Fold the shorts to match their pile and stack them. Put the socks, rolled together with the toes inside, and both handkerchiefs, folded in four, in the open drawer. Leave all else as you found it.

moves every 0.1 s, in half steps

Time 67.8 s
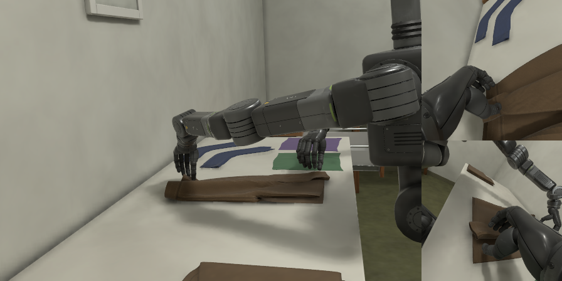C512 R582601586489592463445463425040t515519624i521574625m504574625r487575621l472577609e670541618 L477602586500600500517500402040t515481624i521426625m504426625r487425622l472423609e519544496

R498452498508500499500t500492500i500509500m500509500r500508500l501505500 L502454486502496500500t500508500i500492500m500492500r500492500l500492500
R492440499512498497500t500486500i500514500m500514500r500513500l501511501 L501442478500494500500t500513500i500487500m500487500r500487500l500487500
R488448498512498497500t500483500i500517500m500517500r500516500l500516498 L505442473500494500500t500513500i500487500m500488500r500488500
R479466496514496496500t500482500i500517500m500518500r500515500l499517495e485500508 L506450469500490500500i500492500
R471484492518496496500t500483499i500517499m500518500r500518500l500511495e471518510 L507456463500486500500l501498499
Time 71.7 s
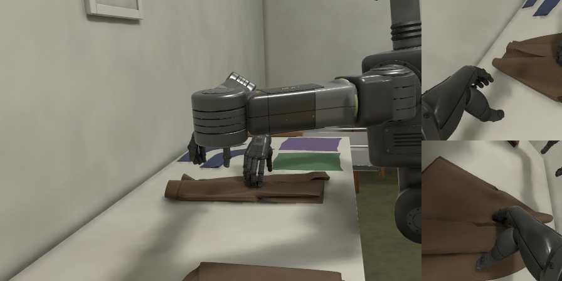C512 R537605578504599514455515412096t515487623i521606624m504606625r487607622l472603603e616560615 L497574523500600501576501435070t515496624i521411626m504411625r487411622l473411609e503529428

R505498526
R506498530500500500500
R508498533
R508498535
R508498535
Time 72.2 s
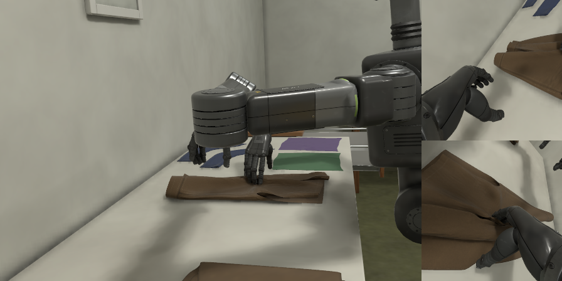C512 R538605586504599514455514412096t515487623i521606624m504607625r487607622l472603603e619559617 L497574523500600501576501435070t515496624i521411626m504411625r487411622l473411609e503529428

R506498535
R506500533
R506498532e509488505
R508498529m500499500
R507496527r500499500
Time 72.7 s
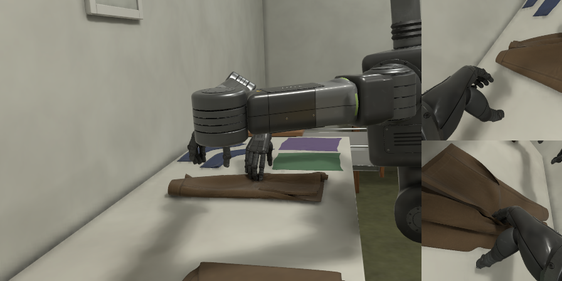C512 R540605595504599514455514412096t515487623i521606624m504607625r487607622l472603603e622557618 L497574523500600501576501436070t515496624i521411626m504411625r487411622l473411609e503529428

R507498525
R505496524
R505496522
R504498518r501499500
R503498510
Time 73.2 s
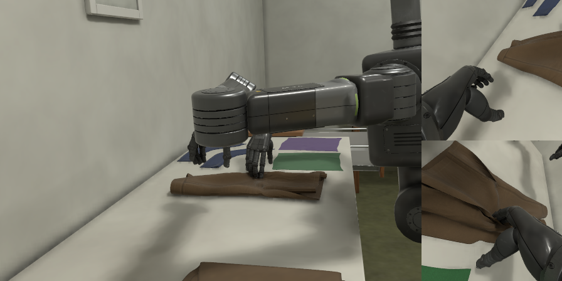C512 R541604601504599514455514412096t515487623i521606624m504607625r488607621l472603603e623556618 L497574523500600501576501435070t515496624i521411626m504411625r487411622l473411609e503529428

R502498504m501498500
hold
Ri499500500
Rm500499501r499499501
hold
R500498498
hold
Rm499499500
hold
Rm499500500r499500500
Ri501500500
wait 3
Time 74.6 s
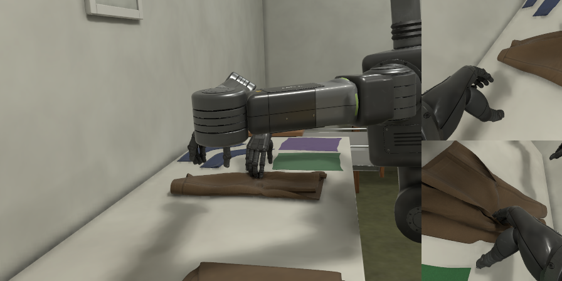C512 R540604601504599514455514412096t515487623i521606624m504606626r487607622l472603603e623556618 L497574523500600501576501435070t515496624i521411626m504411625r487411622l473411609e503529428

Rr500500499
hold
Rm500500499
hold
hold
Rr500500501
hold
Rr501500501
hold
hold
Rr500499500
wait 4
R498498480t500511502i499490502m500493501r500495500l500496502
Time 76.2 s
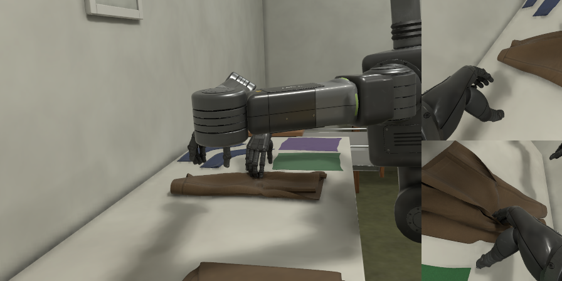C512 R540604601504599514455514412096t515487623i521606624m504606625r488607622l472603603e623556618 L497574523500600501576501435070t515496624i521411626m504411625r487411622l473411609e503529428

R493498463t500516502i499485502m500488501r500489500l500491504
R490496451t500516501i500485501m500487500r500488500l500490505
R492490451t500512500i500489500m500488500r500489500l500489503
R496478454498506500500t500511500i500490500m500488500r500488500l500488501
R501462456496512502500t500513500i500489500m500488500r500488500l500488501
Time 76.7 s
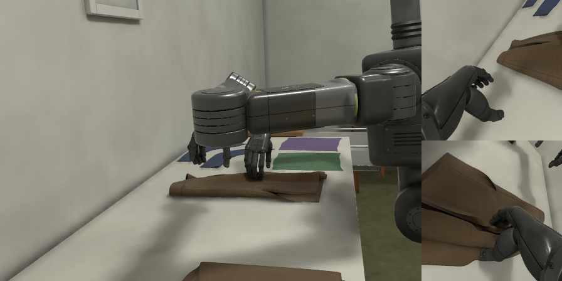C512 R538602589505599513453514413061t515509625i521585626m504587625r488589622l473584609e620558617 L497574523500600501576501435070t515496624i521411626m504411625r487411622l473411609e503529428

R506448465495516505500t500512500i500489500m500488500r500488500l500495500
R513444476493520505500t500501500i500501500m500499500
R525446487493528505500t501509499i500497500m500498500r499493500l500498500
R533454492494534503500t500499500i500497500m500498500r499498500l500498500
R540458499494536503500t500503500m500495500r500496500l500496500e559474517
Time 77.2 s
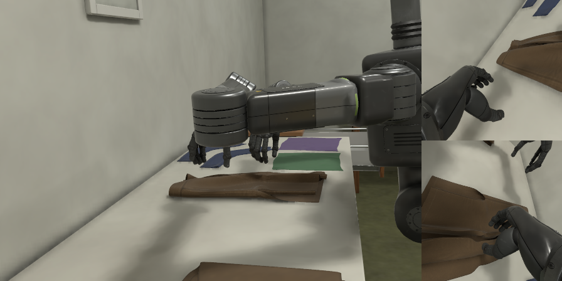C512 R544589584503600507433507426044t515519624i521577626m504579625r487577622l472579609e628554620 L497574523500600501576501435070t515496624i521411626m504411625r487411622l473411609e503529428

R549462502494536503500i500496499m500495500l500498500
R555466505494534503500t500508499i500495499m500498500
R560470509494534503500t501520496i500489498m500496499
R562476514496530502500t500499500i500501500m500499500
R563478518496528502500m500499500
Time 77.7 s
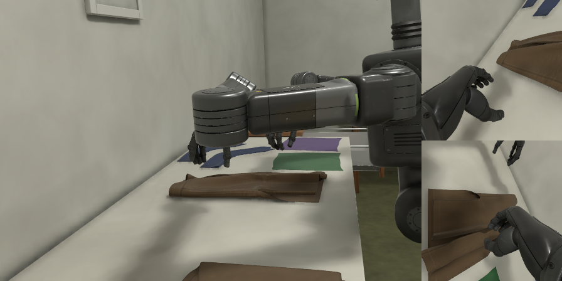C512 R557582586501600503415503447025t516531623i521568624m504574625r488575622l472577609e648546623 L497574523500600501576501435070t515496624i521411626m504411625r487411622l473411609e503529428

R561484521496526502500i500506501
R553488522496522502500
R534492512
R512496502
L500500498
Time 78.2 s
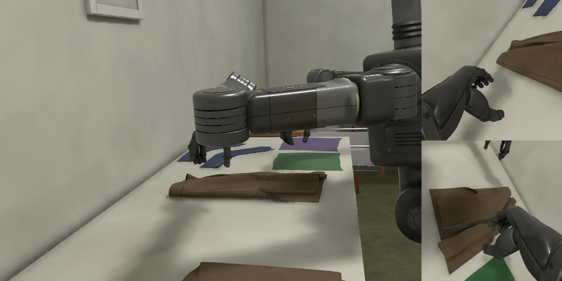C512 R568579590500600500408500461040t515519624i521574625m504574625r488575622l472577609e664537621 L497574523500600501576501436070t515496624i521411626m504411625r487411622l473411609e503529428

hold
hold
hold
B500497500
B500489501
B499477501
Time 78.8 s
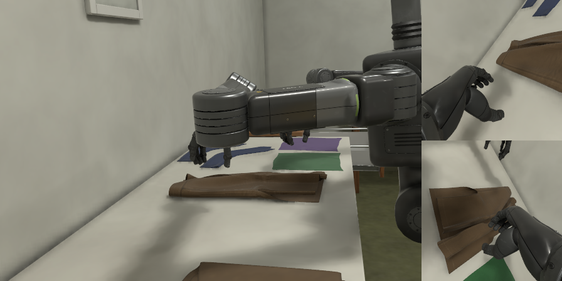C512 R568579590500600500408500460040t515519624i521574625m504574625r488575622l472577609e664537622 L497574523500600501576501435070t515496624i521411626m504411625r487411622l473411609e504529430

B498465502
B498455503
B498447503
B498442503
B498439503
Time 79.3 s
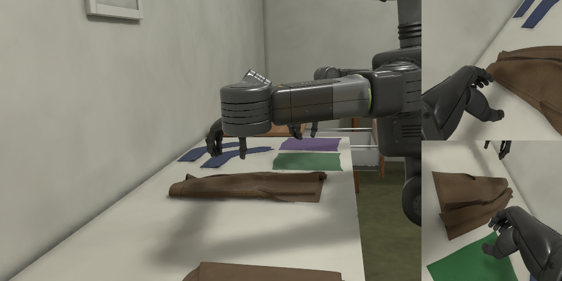C512 R580579612500600500409500460040t515519624i521574625m504574625r488575622l472577609e676537643 L511574544500600501577501436070t515496624i521411626m504411625r487411622l473411609e517529449

B498440504
B497442504
B498449503
B498456502
B499467502
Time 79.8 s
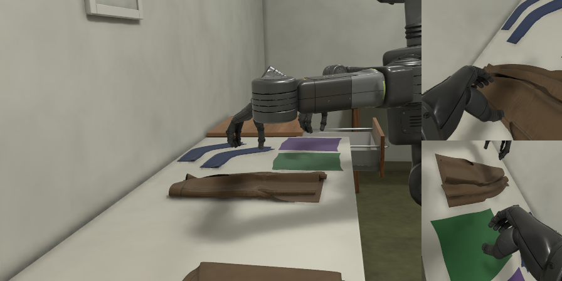C512 R595579636500600500409500459040t515519624i521574625m504574625r488575622l472577609e689537668 L526574568499600500578501437070t515496624i521411626m504411625r487411622l473411609e533529472

B499478502
R497496494 B500490501
hold
hold
hold
